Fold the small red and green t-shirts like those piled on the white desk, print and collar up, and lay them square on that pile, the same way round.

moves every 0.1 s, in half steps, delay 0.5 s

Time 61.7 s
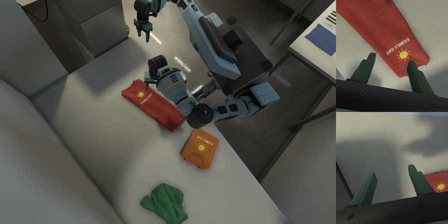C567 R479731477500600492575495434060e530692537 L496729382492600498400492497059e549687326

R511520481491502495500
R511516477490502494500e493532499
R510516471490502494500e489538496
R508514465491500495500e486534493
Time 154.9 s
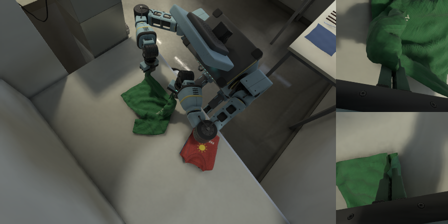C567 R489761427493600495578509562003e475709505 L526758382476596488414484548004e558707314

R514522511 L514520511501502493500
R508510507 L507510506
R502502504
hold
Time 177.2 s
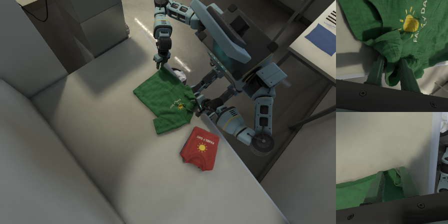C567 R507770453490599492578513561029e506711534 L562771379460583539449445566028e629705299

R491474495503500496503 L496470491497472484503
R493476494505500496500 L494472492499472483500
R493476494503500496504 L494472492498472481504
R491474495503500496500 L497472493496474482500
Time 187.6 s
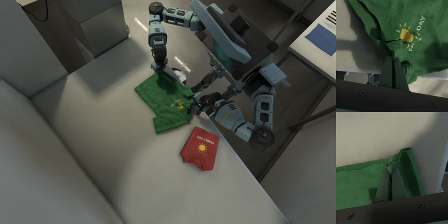C567 R505769441500600500574500567003e498713518 L558761376460586531443450565002e624695301

R480444501499502503500 L490444487508506521500
R481444498499500503500 L490446487508506521500
R481446498497500504500 L490446487508504521500
R482452500 L490450487508504521500e538496502
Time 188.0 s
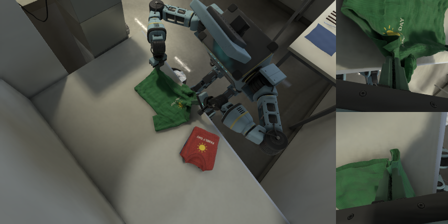C567 R502761442500600499577501563003e498710519 L557751374451578539458440568002e636695299

R485458501e499480498 L490456489506504517500
R486464498499500503500e499480498 L494464492506502513500
R490474498 L497474493504502509500
R496486500 L497486495
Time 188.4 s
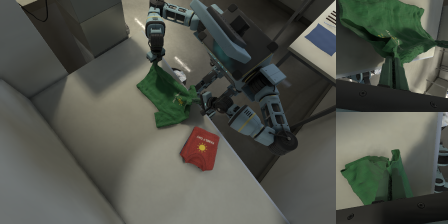C567 R498748441497600498577504563003e498705519 L555739372441567545471430566002e646695298

hold
R498500501
L501500502
hold
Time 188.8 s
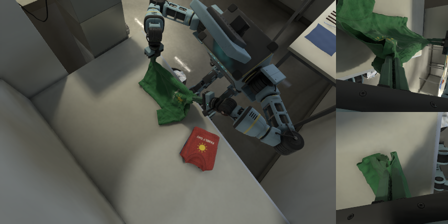C567 R495741441496600497577505563003e498702518 L554731370436559549480425563002e652694299

hold
hold
hold
hold
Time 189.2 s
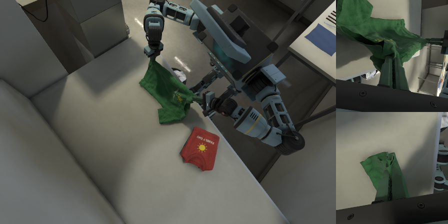C567 R495740441496600497577505563003e498701518 L553731370436559549480425563002e652694299

hold
hold
hold
hold
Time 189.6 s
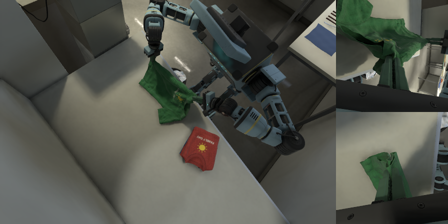C567 R495740441496600497577505563003e498701518 L553730370436559549480425563002e652694299

hold
hold
hold
R497490504498502501500 L498488501
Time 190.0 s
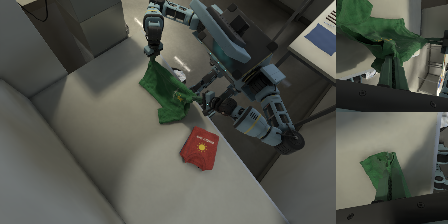C567 R495740441496600497577505563003e498702518 L553731370436559549480425563002e652694299

R494478507497502504500 L495476503501500502500
R491468509496500506500 L491466504502502504500
R487462510496500506500 L490460507502502504500
R486454513494502507500 L488454508502502504500
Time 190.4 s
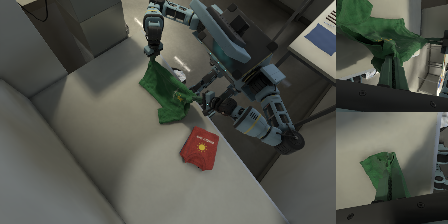C567 R495740441496600497577505563003e498702518 L553730370436559549480425563002e652694299

R485448516493502508500 L486448507503504505500
R484446517493502508500 L486444507503504505500
R483444515494502510500 L486442509503502505500e487472506
R483444515494502510500 L484440508503502505500e487470506
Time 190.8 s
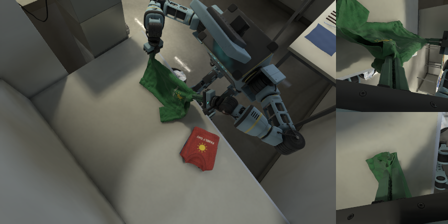C567 R493734443493600494577509563003e499700521 L552724371435557550482424563002e650692299

R484444517494502510500 L486440507502504504500e484482503
R485444514494502510500 L485442505502504504500e484484503
R485442511494502510500 L485442505504502505500
R485446511492502511500 L486442504504502505500
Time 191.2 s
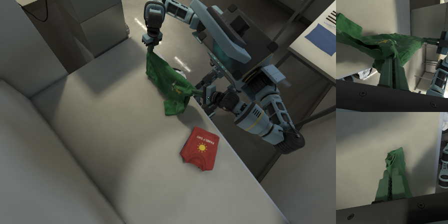C567 R490722446487598489577517561003e501696524 L548712372434554552486423562002e648687300

R485448511493502512500 L486444504504504503500
R487452510494502512500 L488450503504504503500
R488458508494500510500e508482507 L490458502504502503500
R490466507494500507500e508484507 L492464502504502503500
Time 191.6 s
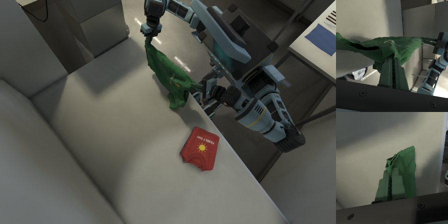C567 R486709449480597484577526559003e502693526 L545698374434551555490421560002e644683301

R493472508495502504500e504492503 L494472501
R495486504 L496486500
hold
hold
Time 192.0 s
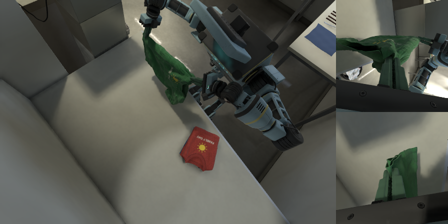C567 R484699451472594479574535557003e503690527 L542687375434548558493419558002e640681301

R500502500501500502500
hold
hold
hold
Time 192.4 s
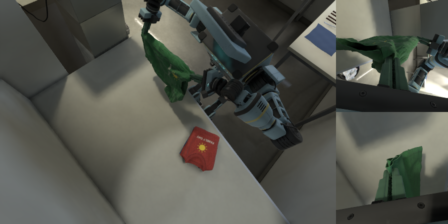C567 R483695452471593477574537556003e504689528 L541683375434547559494419558002e638679302

hold
hold
hold
hold
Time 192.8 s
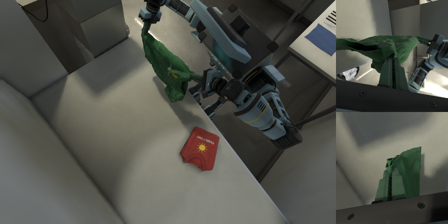C567 R483695452470593477574538556003e504689528 L541683375434547559494419558002e638679302

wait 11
R494506496 L497510495
R488512493502500499500 L491520491
R484518490 L487526486e499508498
R481520487503500496500 L483530484
R477524484 L480534481
R473528480504500498500 L474538479
R469528477504502498500 L470538474
R466528476 L467536473
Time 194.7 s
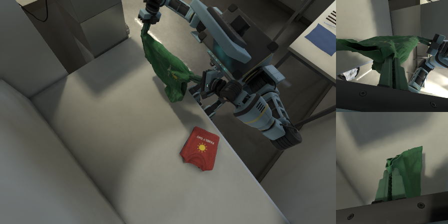C567 R481697451471593478574537556003e503689527 L539687374434547559494419558002e638681302

R464528475 L467534472e482514500
R463528473502500499500 L467532472500500500500
R463528473 L464532471
R463528473502500499500 L464534471
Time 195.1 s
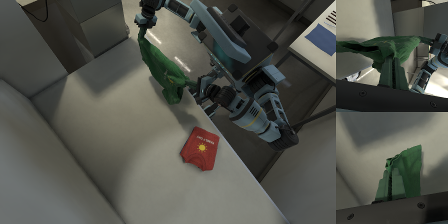C567 R475702447473594480575533557003e501691523 L534694370434547559494419558002e635685301

R463528473 L464534471
R463530473e492504477 L466534470
R464532475502500499500e492506479 L467534472
R465532477e492508477 L467536473
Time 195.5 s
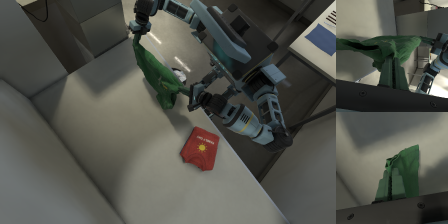C567 R469707441474595480575532557003e498692517 L527700365434547559494419558002e631689300

R466536476 L467538473
R466538476 L469540473
R466540476 L469540473497498499500
R468540475 L470540474e482512504
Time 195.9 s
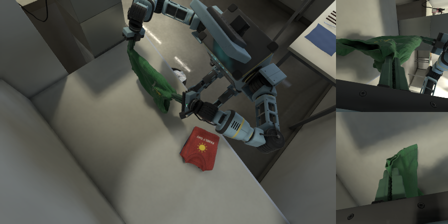C567 R461713436475595481576531557003e496694512 L519707358434547559494419558002e626694300

R467540478 L470540474
R467540478 L469540473
R467540478 L468540475
R469540477 L470542474499498498500
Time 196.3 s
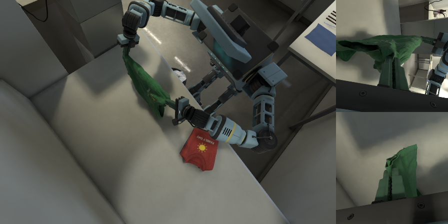C567 R453721429476595481576530558003e494696506 L511716352434547559493419558002e621699301

R469540477e495510471 L470542474
R467540478e495508471 L470540474497500499500
R468538480e497512470 L470540474
R470538479e496512469 L473540475497498499500e477534513
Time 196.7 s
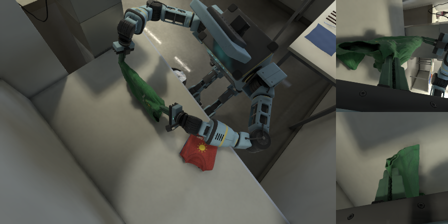C567 R447728425476595481576531557003e493700500 L505723348434548558493419558002e616704303

R473532480 L474532477e479530512
R477532484 L480538481
R481522487 L481522483
R485520492 L487522486
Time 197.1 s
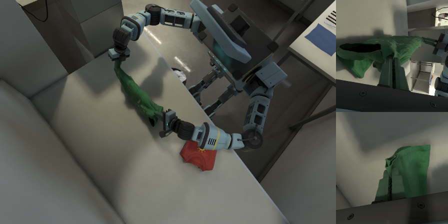C567 R440736420476595481576530557003e492702494 L499731343435549558492420559002e610709305

R491512495 L494512492
hold
L503502496
hold
